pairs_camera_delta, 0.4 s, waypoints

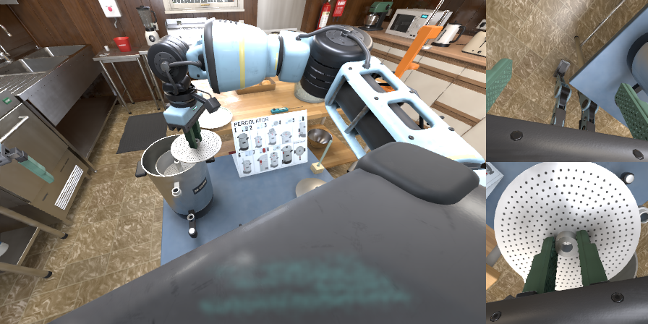R -139 -62 473, 1 67 74, -25 72 -65, 22. L -507 67 356, 1 68 73, 71 -52 48, 110. Base. Head -27 47. Camera 719, 0 -68 -74

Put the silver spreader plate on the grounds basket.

R: position x=-87 y=+1 z=+35 rotation rx=+0.3 ry=-0.2 rz=+0.1 grip=-22 | L: position x=+0 y=+0 z=+0 | base forward=+0 left=+0 turn_left=+0.0
